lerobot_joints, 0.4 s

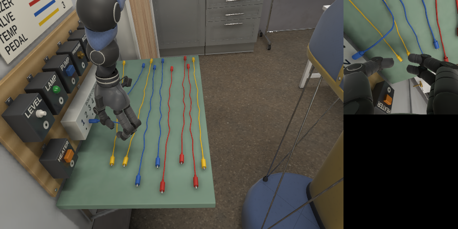R joints 105 13 -121 99 -56 4 26, 775 48 912, 11 6 -99, -85 53 -6, 30, tips 0 -27 158, 15 26 160, -15 25 160. Torso joints 734. Base. Camera 534 523 1410, 10 -73 -67, -99 -4 -9
{"j1.pos": 105.4, "j2.pos": 13.4, "j3.pos": -121.3, "j4.pos": 99.0, "j5.pos": -56.3, "j6.pos": 4.3, "j7.pos": 26.4, "grip.pos": 20, "thumb_x.pos": 0.0, "thumb_y.pos": -27.2, "thumb_z.pos": 158.5, "index_x.pos": 15.2, "index_y.pos": 25.6, "index_z.pos": 159.6, "middle_x.pos": -15.2, "middle_y.pos": 25.4, "middle_z.pos": 159.7, "t1.pos": 734.3, "forward.pos": 0.0, "left.pos": 0.0, "turn_left.pos": 0.0}

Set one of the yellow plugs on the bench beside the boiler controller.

{"j1.pos": 104.6, "j2.pos": 11.8, "j3.pos": -123.4, "j4.pos": 98.0, "j5.pos": -52.5, "j6.pos": 5.0, "j7.pos": 8.5, "grip.pos": 20, "thumb_x.pos": 0.0, "thumb_y.pos": -27.5, "thumb_z.pos": 158.4, "index_x.pos": 15.2, "index_y.pos": 25.7, "index_z.pos": 159.5, "middle_x.pos": -15.2, "middle_y.pos": 25.6, "middle_z.pos": 159.7, "t1.pos": 734.4, "forward.pos": 0.0, "left.pos": 0.0, "turn_left.pos": 0.0}
